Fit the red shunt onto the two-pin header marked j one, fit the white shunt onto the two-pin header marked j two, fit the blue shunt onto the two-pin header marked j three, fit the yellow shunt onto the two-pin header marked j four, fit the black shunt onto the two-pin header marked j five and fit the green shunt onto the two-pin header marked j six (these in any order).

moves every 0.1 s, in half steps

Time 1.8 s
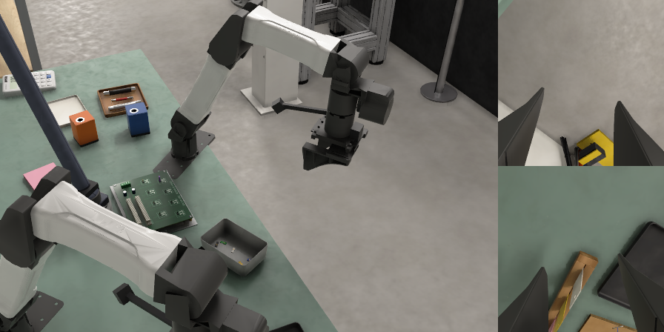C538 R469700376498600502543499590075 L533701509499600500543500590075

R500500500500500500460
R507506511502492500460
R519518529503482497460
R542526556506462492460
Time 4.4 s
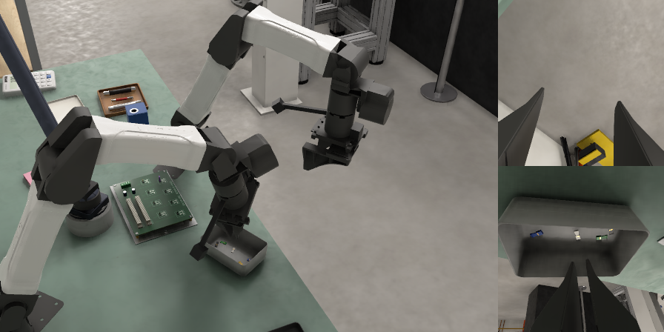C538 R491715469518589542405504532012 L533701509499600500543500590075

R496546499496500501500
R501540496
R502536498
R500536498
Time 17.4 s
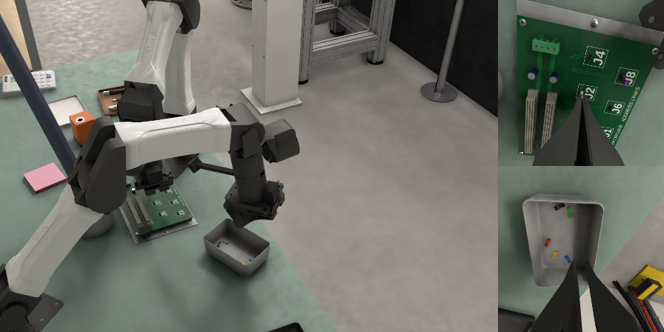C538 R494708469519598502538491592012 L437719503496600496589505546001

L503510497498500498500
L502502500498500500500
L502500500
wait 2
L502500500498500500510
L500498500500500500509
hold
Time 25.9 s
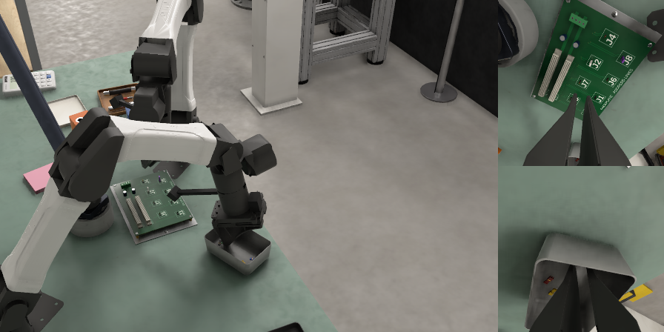C538 R487723471524597499515497599012 L438700501489597480574522563010

R504512501
R504512501
R502514500
R502518500498500502500 L498496500
R500520498
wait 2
R503512497498502500500
R507502494
hold
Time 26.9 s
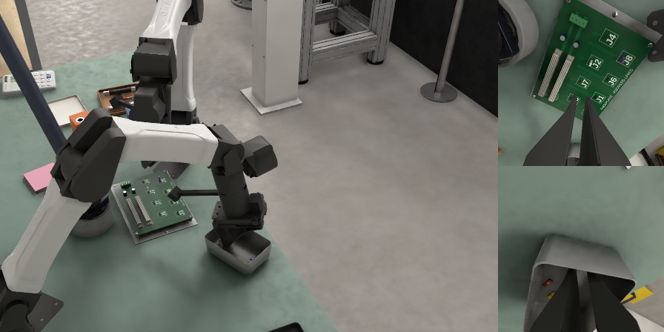C538 R488723471524597499515497599012 L438700501489597480574522563010

hold
R504512499
R500516500498500502500
R500520500
R500520498
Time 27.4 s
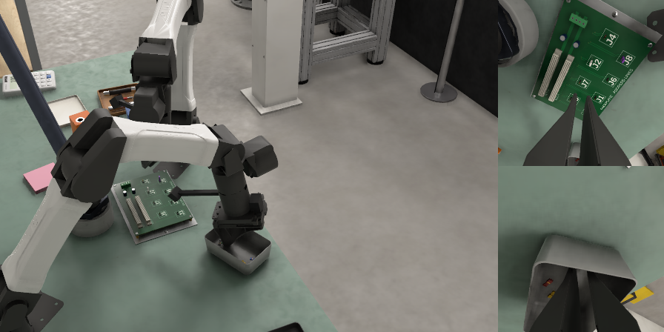C538 R487723471524597499515497599012 L438700501489597480574522563010

R502520498
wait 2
R505504497500502500500
R509492496500502498500
R510490498499500496500
R508494500
R506500501502500498500
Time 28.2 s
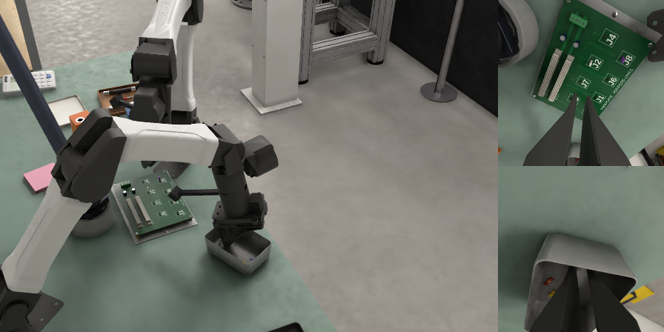C538 R488723471524597499515497599012 L438700501489597480574522563010

R504508499502500500500
R500516500500500502500
R496522499498500502500
R495522497
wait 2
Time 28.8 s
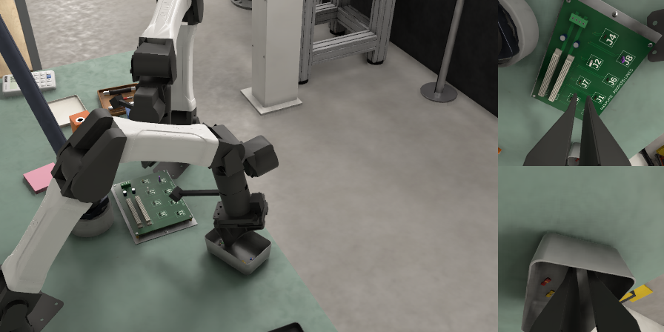C538 R488723471525597500515496599012 L438700501489597480574522563010

R496514499498500502497
R498506498
R498506498498500502497
hold
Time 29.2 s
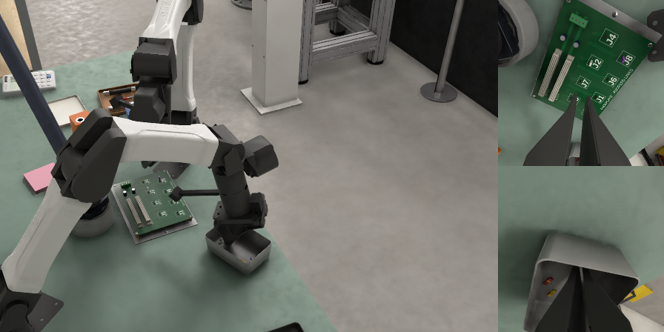C538 R488723471525597500515497599005 L438700501489597480574522563010

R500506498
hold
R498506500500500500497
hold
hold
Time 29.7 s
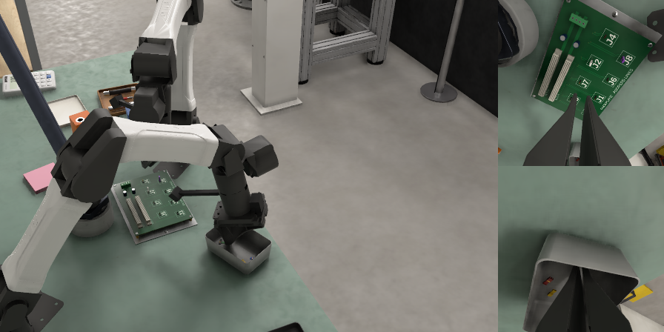C538 R488723471525597500515496599004 L438700501489597480574522563010

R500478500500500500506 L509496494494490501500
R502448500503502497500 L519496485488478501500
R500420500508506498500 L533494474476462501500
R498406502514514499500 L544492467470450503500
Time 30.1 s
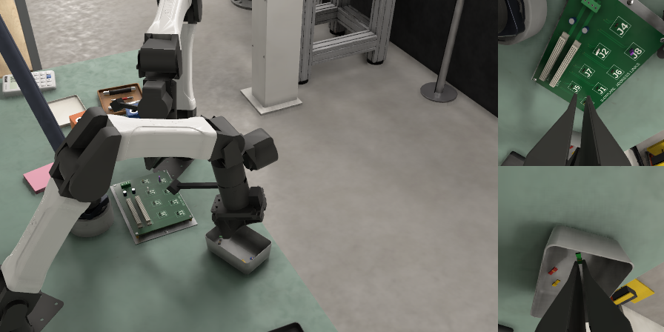C538 R487717471523597500517496598005 L442698498492595469564529572010

R490416502528532504500 L551492464466444504500
R482436500541550507500 L557490460464442504500
R470450505550562513500 L560492458464442504500
R461456511554568521500 L564488457463442507500
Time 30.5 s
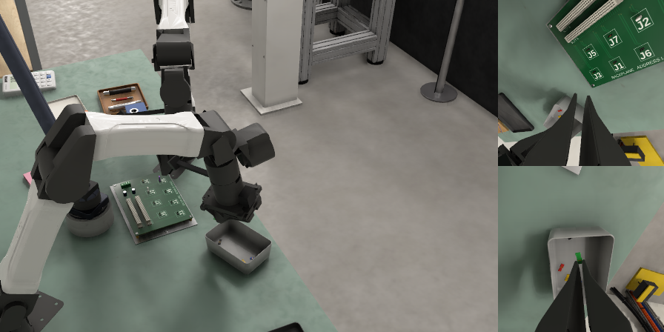C538 R483707471519596518548475584005 L453696491506585448534547581010

R460458521557568526500 L566478456459442507500
R461458525558568530500 L570466457454444506500
R460458523557566534500 L568460458454450504500
R463456519554562537500 L563464461458456504500
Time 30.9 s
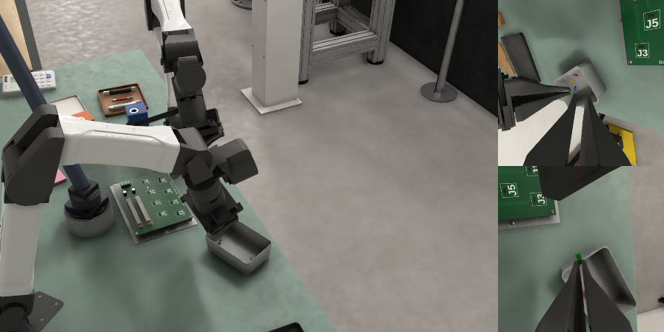C538 R476700476513589544583466544004 L465690484523569431506570571010

R469462509542548531500 L546480469472472502500
R476470503530532522500 L530498477484484502500
R485480499517518512500 L515504486
hold
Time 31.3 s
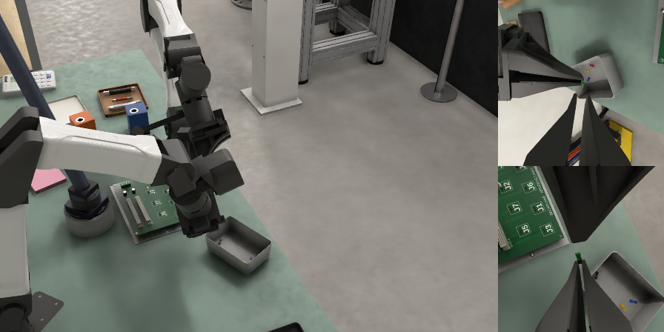C538 R473696477511582556594473521004 L469688480529562427500577564010

hold
hold
R497492503504500501500 L501508496500498502500
R495490505506498501500 L498510490501498504500
R495490505507498503500 L499512488
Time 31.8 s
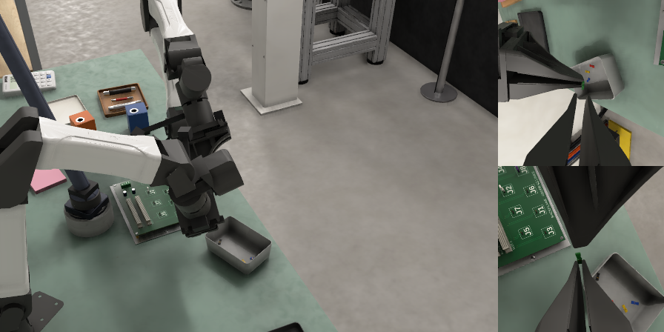C538 R472696477510582557594473521004 L469689479529562427499576564010

R495490505 L499510486502498502500
R495490505504498501500 L499510488
R498492502504498501500 L500508490502500502500
R497492503 L502502491500498502500
